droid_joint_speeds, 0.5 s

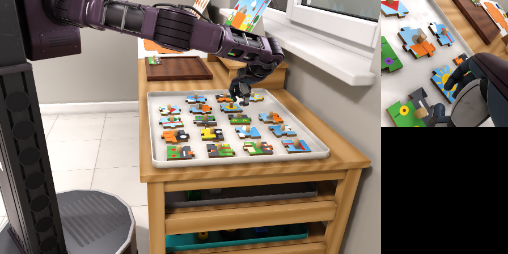R joints 70 78 -86 63 132 -77 -98, 409 -459 793, 0 1 -100, 30 95 1, 12, tips 15 22 91, 14 57 92, 6 36 62, -8 34 55, -18 33 50. Torso joints 558. Base. Camera -346 -1037 1161, 63 65 -43, 73 -69 2

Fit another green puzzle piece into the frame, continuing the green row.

[-0.06, -0.05, 0.00, -0.15, 0.03, -0.03, -0.14, 0.85, 0.000, 0.000, 0.000, 0.000, 0.000, 0.000, 0.000, 0.000, 0.000, 0.000, 0.000, 0.000, 0.000, 0.000, 0.000, 0.000, 0.000, 0.000, 0.000]
